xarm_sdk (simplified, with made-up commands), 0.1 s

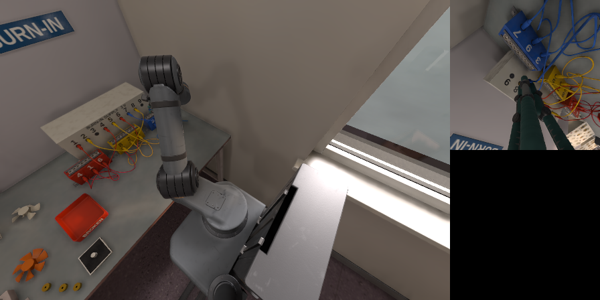R 687 -208 162, 80 10 -59, -59 -6 -81, 14. Base. Camera -18 110 726, 33 -47 -82, -82 -58 0
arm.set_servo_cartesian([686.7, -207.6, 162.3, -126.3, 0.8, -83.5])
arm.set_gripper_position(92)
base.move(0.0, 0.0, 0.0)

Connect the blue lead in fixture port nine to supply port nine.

arm.set_servo_cartesian([717.9, -209.2, 157.1, -125.2, 0.2, -89.0])
arm.set_gripper_position(0)
